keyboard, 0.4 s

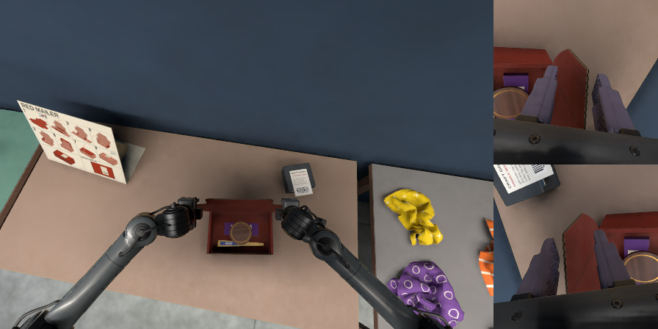R 137 794 141, 1 94 35, -1 35 -94, 40. L -186 795 144, 0 94 35, 2 -35 94, 40. Base. Head 0 69. Camera 995, 0 93 36, 100 0 0

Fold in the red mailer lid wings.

R> f3 s17 x40 L> f3 s17 x40
